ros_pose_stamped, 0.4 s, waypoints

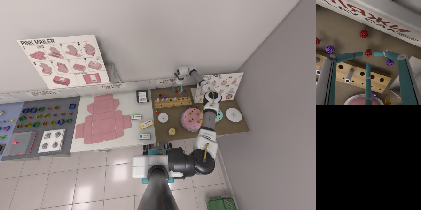R 696 -225 66, -1 0 -100, -7 -100 0, 37, tips 0 -25 199, 22 12 200, -22 13 200. Base. Camera 52 -9 1108, 42 -1 -91, -3 -100 0
pose: {position: {x: 0.6957, y: -0.2247, z: 0.0662}, orientation: {x: 0.999, y: -0.034, z: -0.004, w: 0.000}}
gripper: {position: 0.0371}
thumb: {thumb_x: 0.0000, thumb_y: -0.0246, thumb_z: 0.1993}
index: {index_x: 0.0218, index_y: 0.0122, index_z: 0.1997}
middle: {middle_x: -0.0218, middle_y: 0.0127, middle_z: 0.1996}
base: {forward: 0.0000, left: 0.0000, turn_left: 0.000}

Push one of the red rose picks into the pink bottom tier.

pose: {position: {x: 0.6999, y: -0.2236, z: 0.0311}, orientation: {x: 1.000, y: -0.031, z: -0.001, w: -0.001}}
gripper: {position: 0.0369}
thumb: {thumb_x: 0.0000, thumb_y: -0.0239, thumb_z: 0.1997}
index: {index_x: 0.0219, index_y: 0.0126, index_z: 0.2001}
middle: {middle_x: -0.0219, middle_y: 0.0129, middle_z: 0.1996}
base: {forward: 0.0000, left: 0.0001, turn_left: 0.000}
